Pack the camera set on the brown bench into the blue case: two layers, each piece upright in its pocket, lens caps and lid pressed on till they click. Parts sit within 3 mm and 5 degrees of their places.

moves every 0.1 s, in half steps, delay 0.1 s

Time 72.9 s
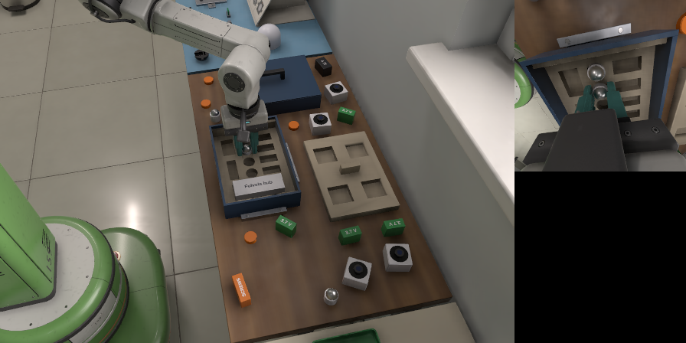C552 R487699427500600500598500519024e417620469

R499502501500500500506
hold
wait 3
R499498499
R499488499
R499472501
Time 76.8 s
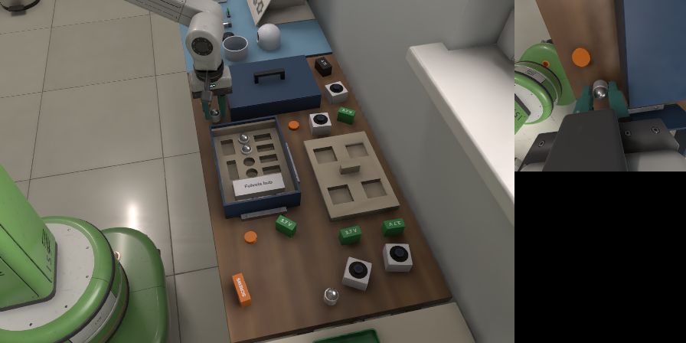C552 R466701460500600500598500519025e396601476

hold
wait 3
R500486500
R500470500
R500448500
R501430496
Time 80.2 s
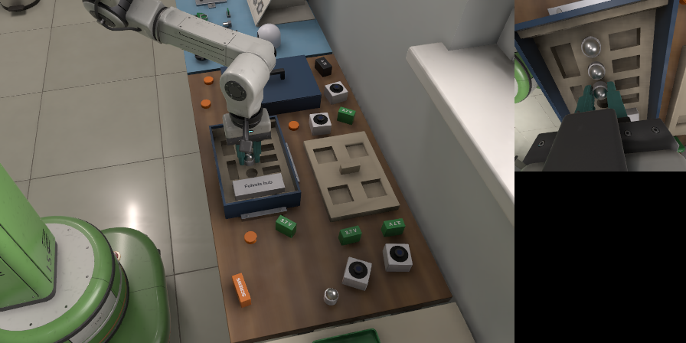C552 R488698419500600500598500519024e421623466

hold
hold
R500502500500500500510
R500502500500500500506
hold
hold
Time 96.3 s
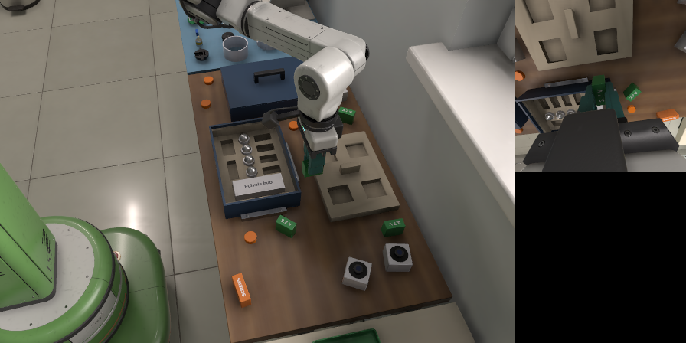C552 R521679401501600500522500403019e468620466

R439506595500504500500
R439508595
R438510593
R441514590501502501500
R452524572
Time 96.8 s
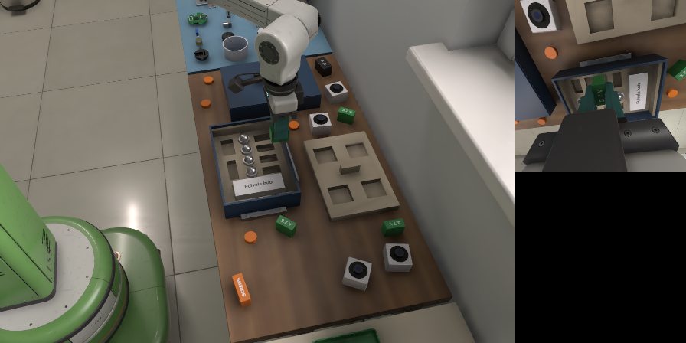C552 R503681428501600500520500402019e440607485

R467536551500502500500
R483544528
R493544510
R499532501
R499520499
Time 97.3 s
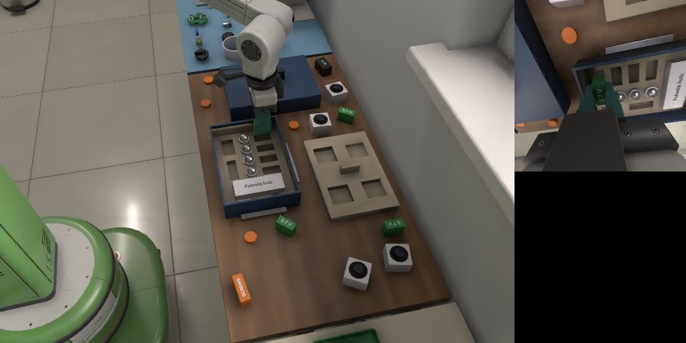C552 R497691438501600500519500402019e434606486

R500508500
hold
hold
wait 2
R500504500
R500510500
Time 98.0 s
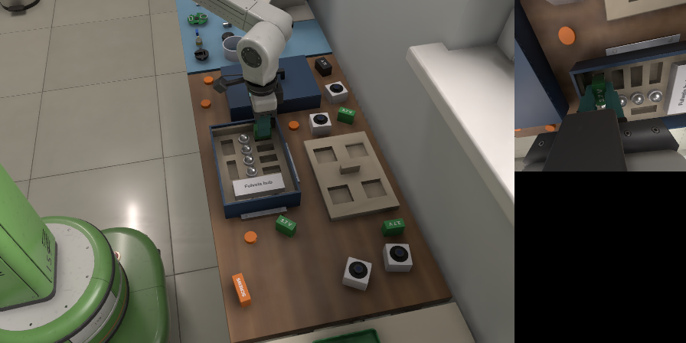C552 R497693438501600500519500402019e434606485

R499512499
R499510499
R500512500
R500516500
R499514499
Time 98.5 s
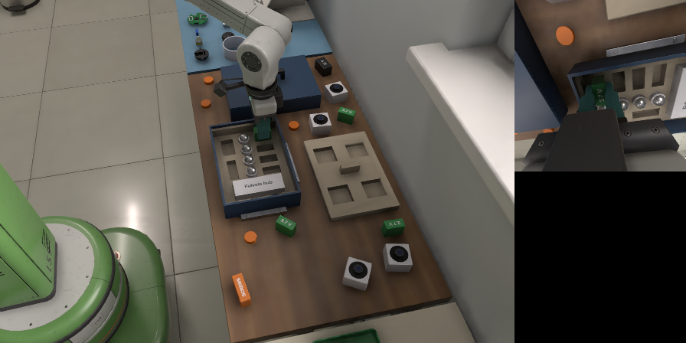C552 R497696438501600500519500402019e434607484

R499510499
R500504500
hold
hold
R500500500500500500510
R500500500500500500505
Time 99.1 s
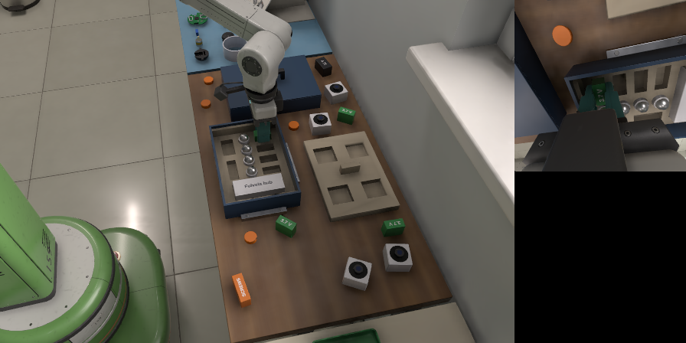C552 R496698438501600500519500402019e434608484

hold
hold
R500492500
R500480500
R502462504
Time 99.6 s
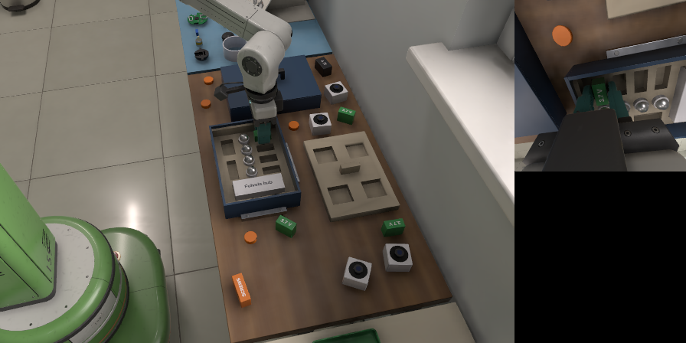C552 R496697438501600500519500402024e434607484

R506444508500498500500
R518442527500496500500
R534454552500494500500
R548468572500492500538
R554474586500492500500
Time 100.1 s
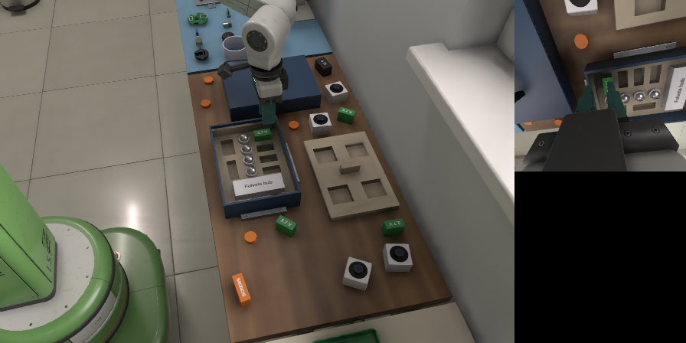C552 R500686444501600500522500402024e434602488

R557476592500492500500
R560476592500492500500
R560482592500492500500
R560488594500492500500e539480511
R560498594500492500500e544484508
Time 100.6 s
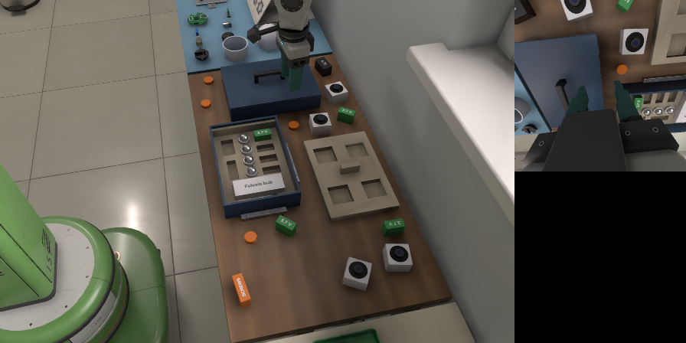C552 R516679467500600500529500404050e440596492

R560508592501492499500e548492500
R559520590501492499500
R557530589501492499500
R553536582500492500500
R548536572500494500500
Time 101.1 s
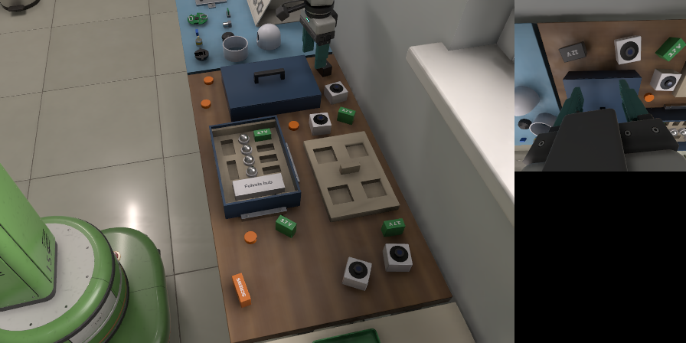C552 R532683492500600499536499407062e454595491

R536538556503494500500
R519542533
R508536515501498499500
R503526505
R501516501
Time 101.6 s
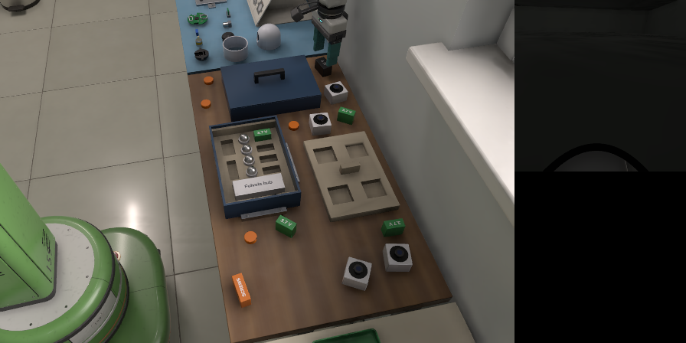C552 R540693505500600499540499408062e468598485

hold
hold
hold
R499508501501498501500
R497516500
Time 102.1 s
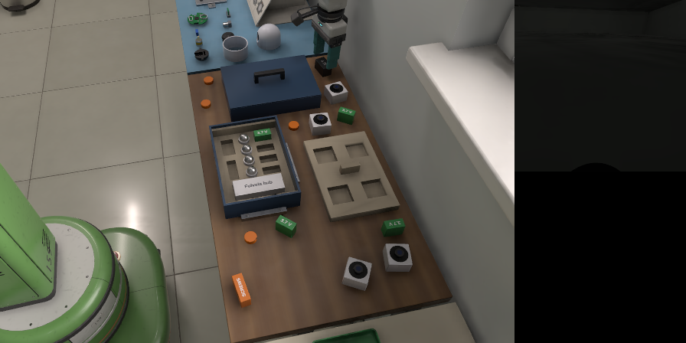C552 R540695505500600500540500408062e469599484

R499522499
R499522501
R500518500
R500512500
hold
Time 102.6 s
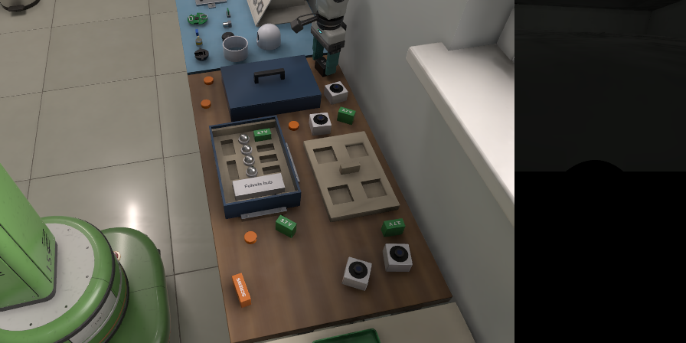C552 R540700505500600500541500409062e471601482

hold
hold
R500500500500500500460
R500500500500500500460
R499500499500500500460
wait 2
R500498500500500500460
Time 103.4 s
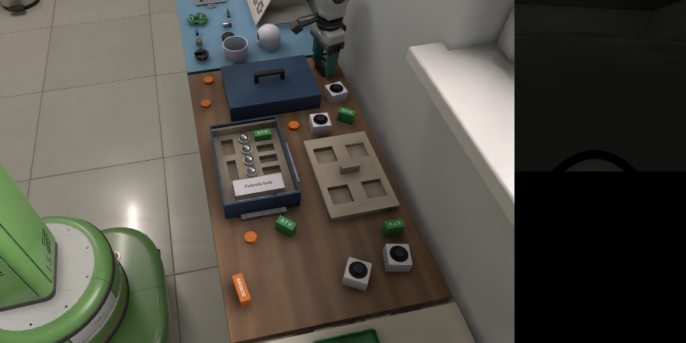C552 R540701505500600500541500409053e471602482

R500498500500500500490
R500498500500500500490
R500498500500500500490
hold
hold
R500500500
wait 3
R500486500
R500470500e485484519
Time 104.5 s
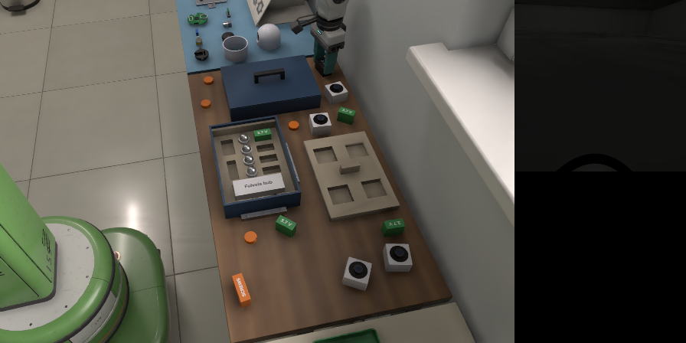C552 R540701505500600500541500409047e472602481

R500446500e476472530
R497430495e468466533
R488430486499502499500e458468532
R474442472499504499500
R456456450499506501500
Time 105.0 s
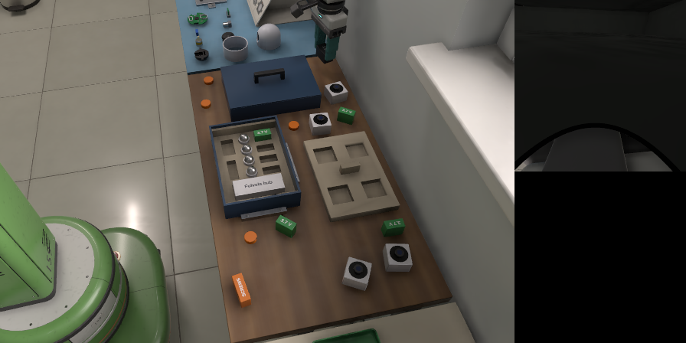C552 R539687504500600500540500408047e464595489

R442464432499506501500
R435472423499506501500
R433476421499506501500e434494511
R432484417499508501500e440494508
R432492417499508501500e442500502
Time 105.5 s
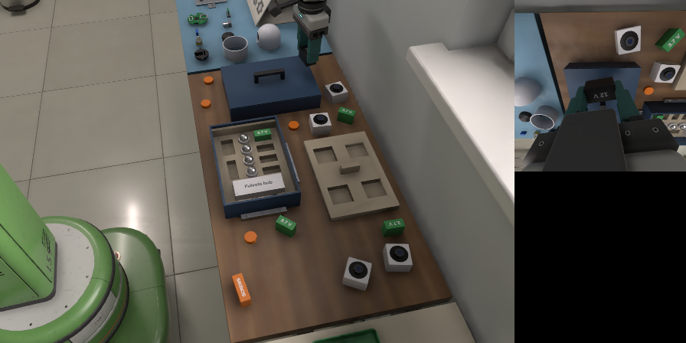C552 R524678487500600500535500406047e446593493

R430500416499506501500e447508496
R430504416499506501500e450510493
R432508417500506500500e454510491
R430510419500506500500
R430510419499506501500
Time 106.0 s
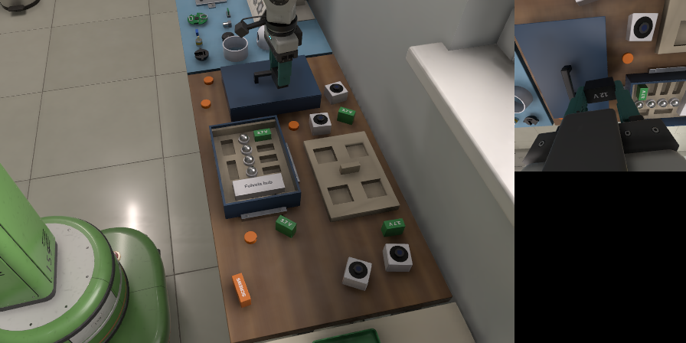C552 R504678463500600500529500404047e429595492

R432510417499508501500
R432512417500508500500
R430512419500506500500
R433510421499506501500
R438512425499506501500
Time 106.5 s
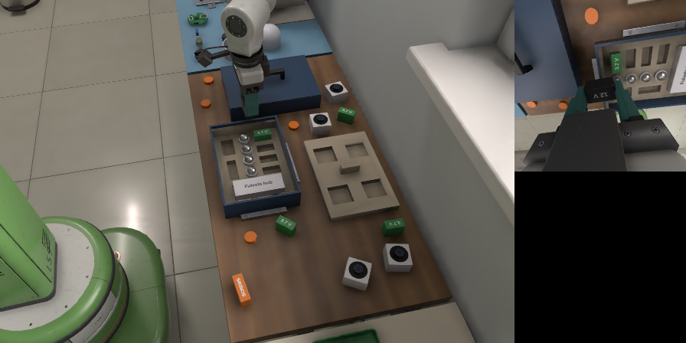C552 R487681444500600500523500403047e421598488

R452524443500506500500
R467536462
R483542480500502503500
R494540492
R499530499
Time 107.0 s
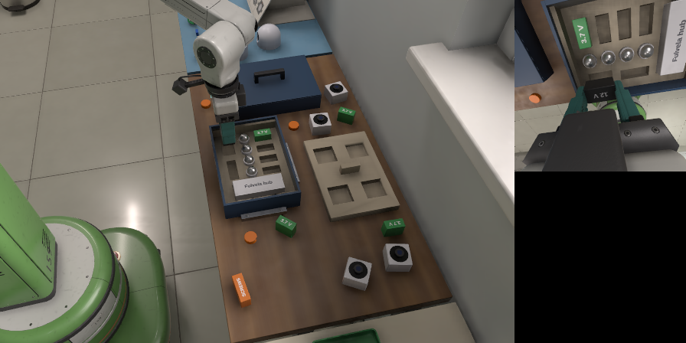C552 R476688430500600500519500402047e418604484

R500518500
R500508500
hold
hold
hold
hold
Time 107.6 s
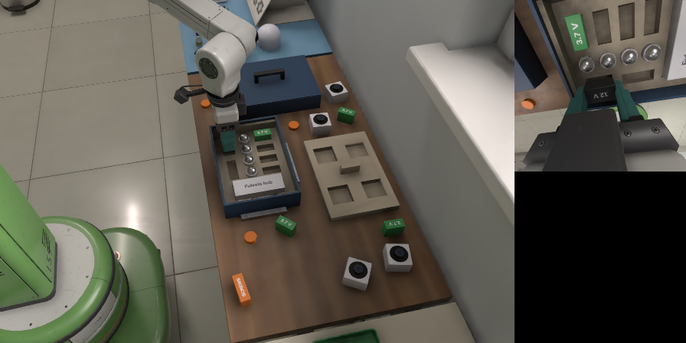C552 R476693430499600500519500402047e419605483

R500504500
R499510501
R499512501
R500512500
R501514499
R500516500
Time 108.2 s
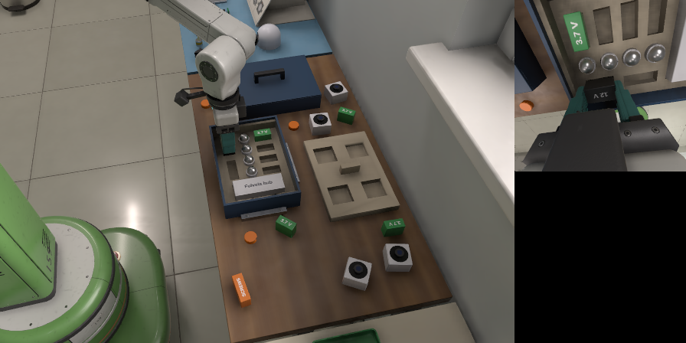C552 R476696430499600500519500402047e419606483

R500512500
R500508500
R500504500
hold
hold
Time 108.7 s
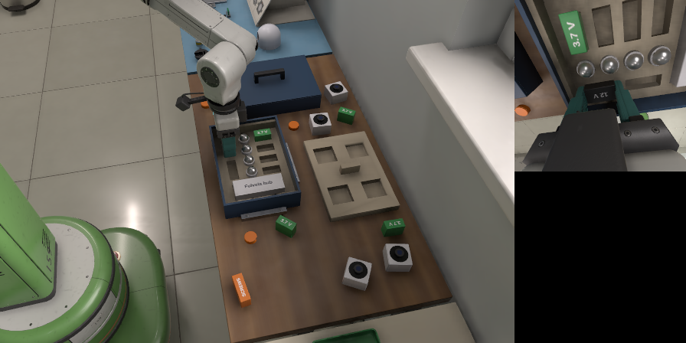C552 R476699430499600500519500402047e420607482

R500500500500500500510
R500500500500500500505
hold
hold
R499498499
R499488499
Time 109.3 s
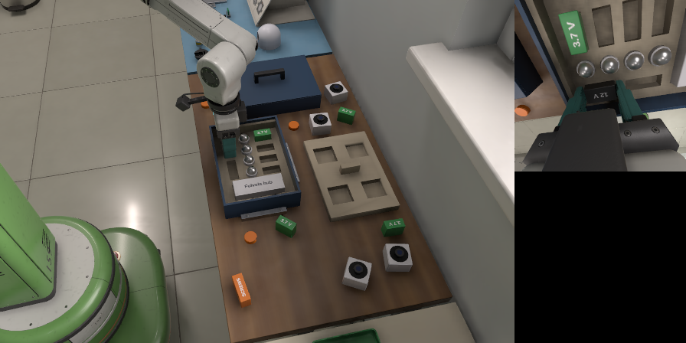C552 R476699430499600500519500402052e420607482

R500474500
R501454496
R502442486
R503448460500498500500
R506464436500496500518
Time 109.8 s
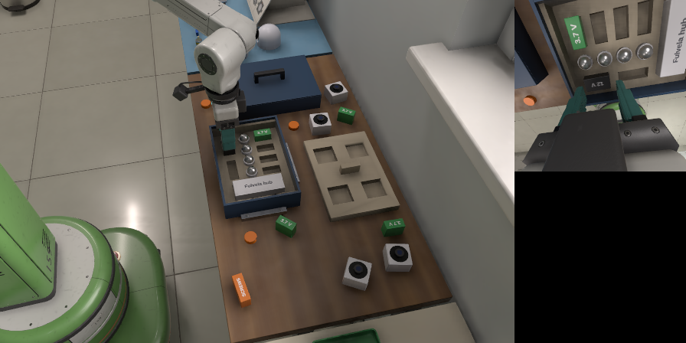C552 R476688428499600500519500402052e420605484

R509476412500496500500
R510482399500496500500e538570446
R511486395500496500500e542574433
R513488393500494500500e550570429
R511492392500494500500e575558438
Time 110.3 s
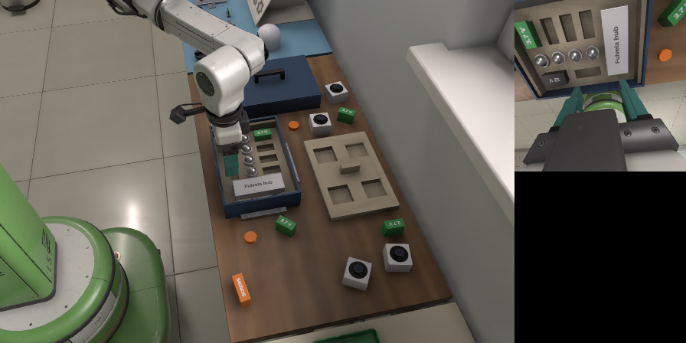C552 R479683401499600500524500403070e431623469

R511494392500496500500e596546444
R511498392500496500500e603538439
R511502392500496500500e595534430
R511510395500496500500e584530422
R510516396499496499500e566528414
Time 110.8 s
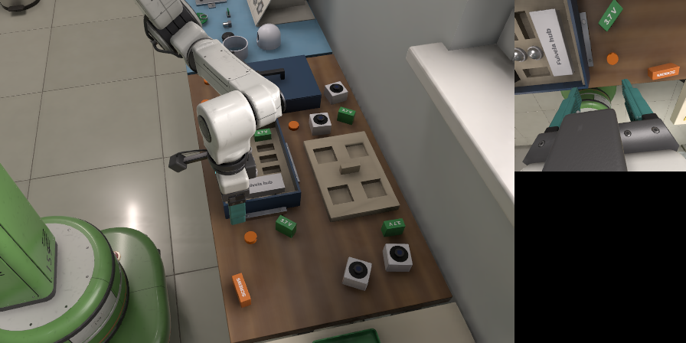C552 R482683375499600500528500404070e452632455

R510522396499494499500e532530405
R510528399
R511528410499496499500
R509526424500496497500
R507526444
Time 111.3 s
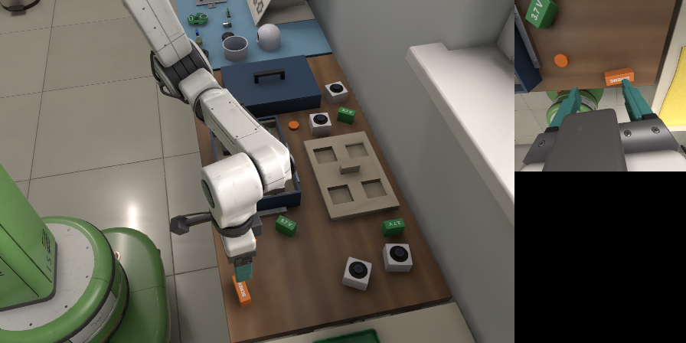C552 R484689349499600500532500405070e458640430

R505526461
R506522478499498499500
R504514490
R503508497
hold
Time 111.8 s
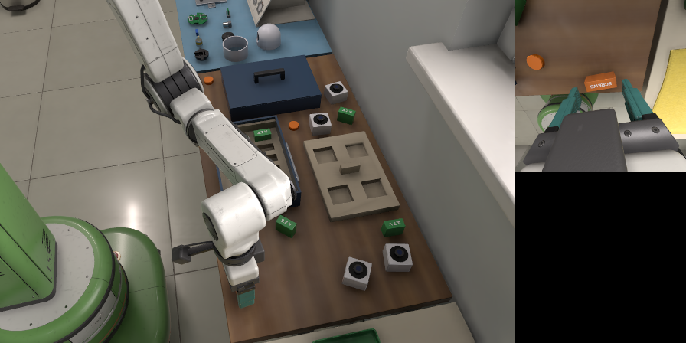C552 R485695341500600500533500406070e454642419

hold
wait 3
R501508501
R504516501
R504522501
R503520500
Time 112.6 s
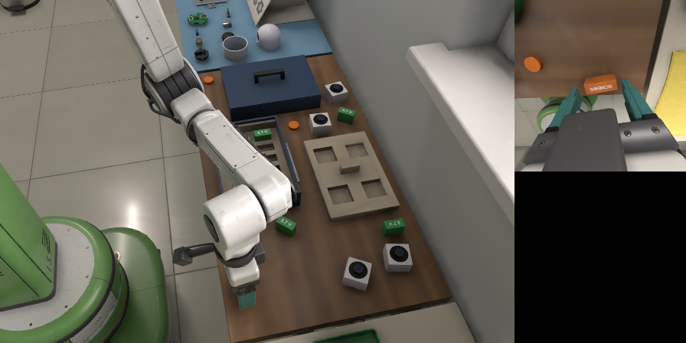C552 R485697341500600500533500406070e454642419

R500516500
R500510500
R500506500
hold
hold
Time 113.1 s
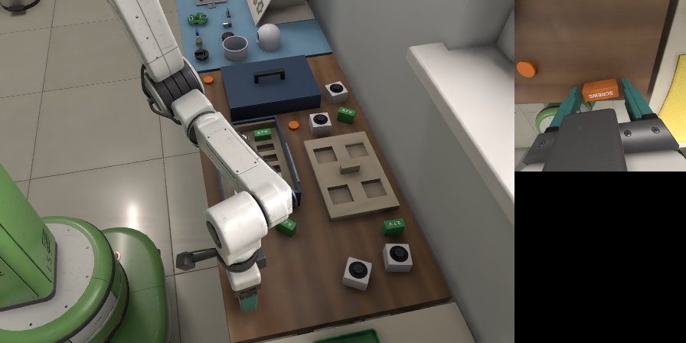C552 R486701341500600500533500406070e454642420

R500498500500500500460
R500498500500500500460
R500500500500500500460
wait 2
R500500500500500500460
R500500500500500500460
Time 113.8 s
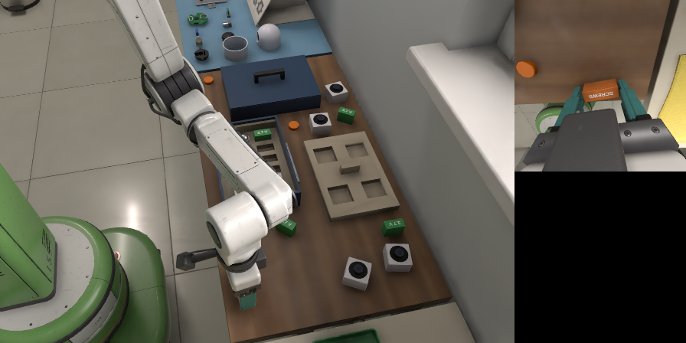C552 R486701341500600500533500406056e454642419

R500500500500500500490
R500500500500500500490
R500500500500500500490
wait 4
R499488501
R499474507
R498458520500502500500
R498448538500504500500e512492540
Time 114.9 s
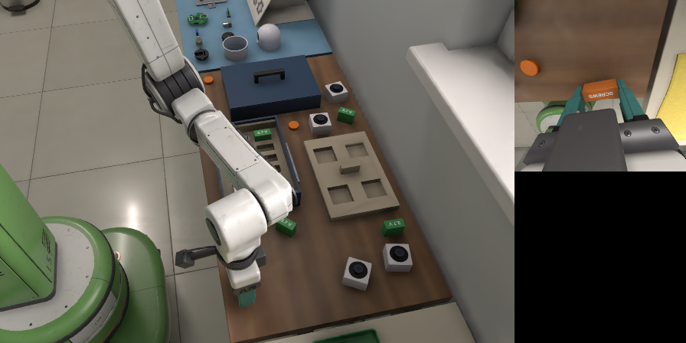C552 R486698342500600500533500406055e455642420

R495444563500504500500e519486566
R492448581501506501500e525478586
R491450591501506501500e524470594
R491454594501506501500
R491464597
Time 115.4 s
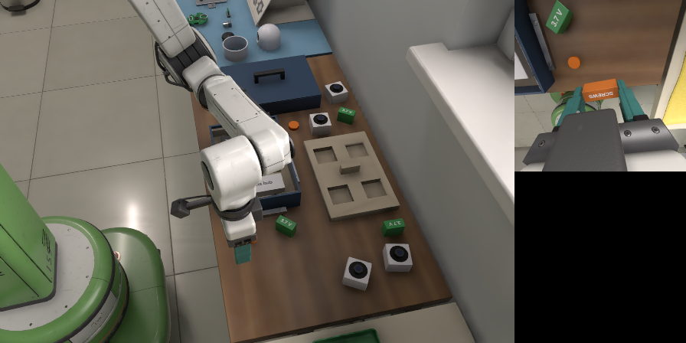C552 R484683362501600500529499404055e461635444

R491474600501504501500
R491488602500506500500
R490500604500506500500
R490506604499506501500e467432597
R491510602500506503500
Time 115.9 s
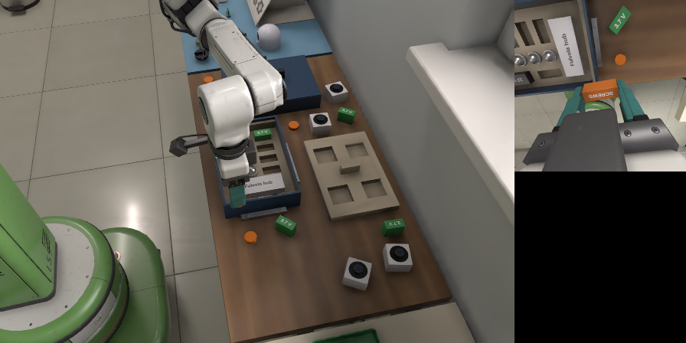C552 R482679389501600500524500403055e458619471

R491514600501506501500
R492520592500504500500
R494530573500504500500
R495538547
R498542523500502500500
